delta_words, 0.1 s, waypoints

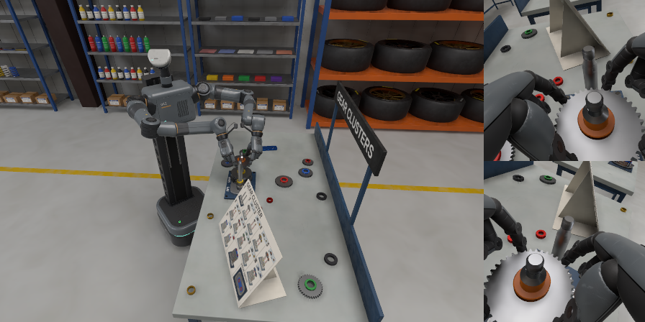R -45 867 1214, 34 94 9, 4 8 -100, 51, tips 9 0 123, 28 90 125, 6 45 64, -14 43 56. L 37 867 1230, -37 93 -3, -30 -9 95, 52, tips 10 0 124, 28 -92 125, 6 -45 63, -14 -43 56. Base. Camera 1881, 0 58 81, 100 0 0

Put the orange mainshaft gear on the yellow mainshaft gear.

R right 1 down 31 tipnear 3 ccw 1 tipright 1 close 14t508519501i499483500m500500500r500500500 L left 10 down 32 tipnear 3 cw 1 close 15t507484502i497518500m500500501r500500500 B500500500
